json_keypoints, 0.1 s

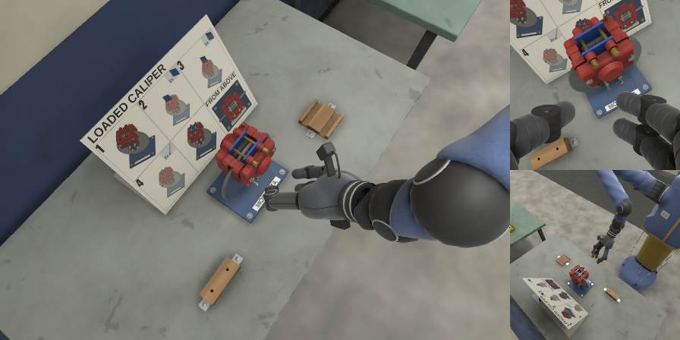R 754 -159 288, 61 2 -79, -35 -89 -29, 39, tips 0 -32 176, 15 30 178, -15 30 178. Base. Camera 636 44 926, 27 -27 -92, -73 -68 -1
{"arm": {"points": [680.2, -161.4, 383.3, 764.2, -133.1, 297.1, 743.1, -185.9, 279.7], "thumb": [0.0, -31.7, 176.5], "index": [15.2, 30.5, 177.7], "middle": [-15.2, 30.2, 177.8]}, "base": [0.0, 0.0, 0.000]}

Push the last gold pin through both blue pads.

{"arm": {"points": [678.6, -160.8, 416.2, 755.2, -133.7, 323.0, 732.9, -186.5, 308.2], "thumb": [0.0, -31.7, 176.4], "index": [15.2, 30.8, 177.8], "middle": [-15.2, 30.2, 177.7]}}
